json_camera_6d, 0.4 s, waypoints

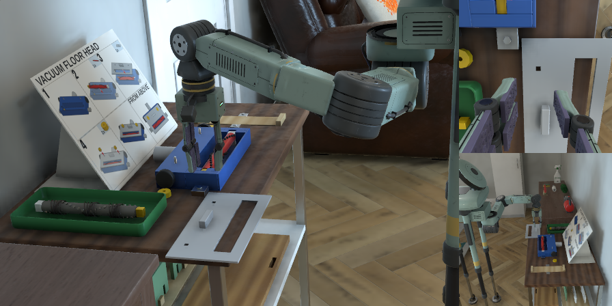R -47 15 1528, 8 92 39, 96 4 -28, 38. Base. Camera 696, -8 -92 -38
{"arm": {"position": [-0.047, 0.015, 1.528], "rotation": [0.273, -0.395, 0.877, 0.959, 0.037, -0.282], "gripper": 0.038}, "base": [0.000, 0.000, 0.000]}

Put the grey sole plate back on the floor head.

{"arm": {"position": [-0.052, 0.053, 1.464], "rotation": [0.273, -0.390, 0.879, 0.959, 0.037, -0.282], "gripper": 0.038}, "base": [0.000, 0.000, 0.000]}
